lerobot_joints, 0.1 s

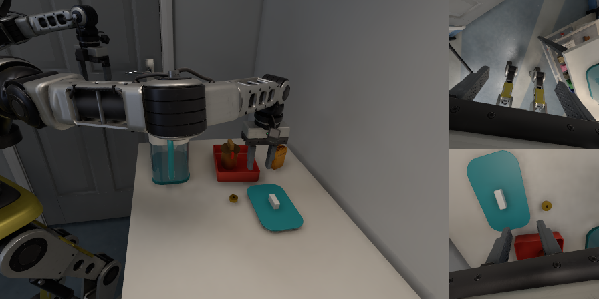R joints 4 100 -11 82 -79 84 -50, 346 -582 129, 0 1 -100, -64 77 1, 42. L joints 100 28 -80 104 -78 102 -103, 396 77 222, 0 0 -100, 0 -100 0, 110. Torso joints 412. Base. Camera -216 -724 501, 79 35 -51, 44 -89 7
{"right_j1.pos": 3.6, "right_j2.pos": 99.7, "right_j3.pos": -11.1, "right_j4.pos": 82.0, "right_j5.pos": -78.7, "right_j6.pos": 84.2, "right_j7.pos": -49.7, "right_grip.pos": 39, "left_j1.pos": 100.0, "left_j2.pos": 28.4, "left_j3.pos": -79.9, "left_j4.pos": 103.8, "left_j5.pos": -77.7, "left_j6.pos": 102.0, "left_j7.pos": -102.6, "left_grip.pos": 100, "t1.pos": 412.4, "forward.pos": 0.0, "left.pos": 0.0, "turn_left.pos": 0.0}

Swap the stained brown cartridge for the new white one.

{"right_j1.pos": -9.2, "right_j2.pos": 96.5, "right_j3.pos": 0.5, "right_j4.pos": 74.3, "right_j5.pos": -81.3, "right_j6.pos": 83.4, "right_j7.pos": -55.5, "right_grip.pos": 39, "left_j1.pos": 100.0, "left_j2.pos": 28.4, "left_j3.pos": -80.0, "left_j4.pos": 103.8, "left_j5.pos": -77.7, "left_j6.pos": 102.0, "left_j7.pos": -102.6, "left_grip.pos": 100, "t1.pos": 412.4, "forward.pos": -0.1, "left.pos": 0.0, "turn_left.pos": 0.0}
